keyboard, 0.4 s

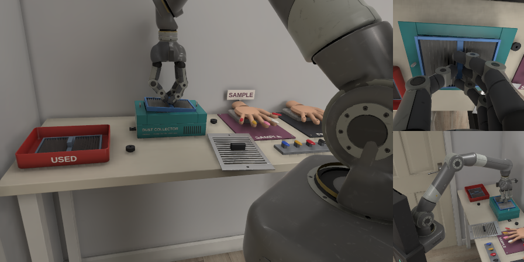R -79 230 884, 4 100 0, 97 -4 25, 7, tips 0 -14 175, 30 -1 176, 0 16 179, -30 3 176. Base. Camera 347, 2 37 93, 100 -6 0

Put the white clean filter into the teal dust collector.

> f7 l1 x7
